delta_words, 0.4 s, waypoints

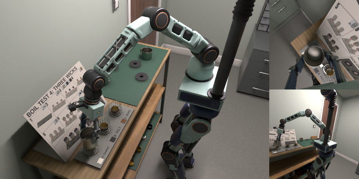R -202 866 665, -17 97 -18, -70 1 71, 75. Base. Camera 1004, 0 67 74, 100 0 0

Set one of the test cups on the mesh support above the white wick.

R down 1 tipaway 0 open 11
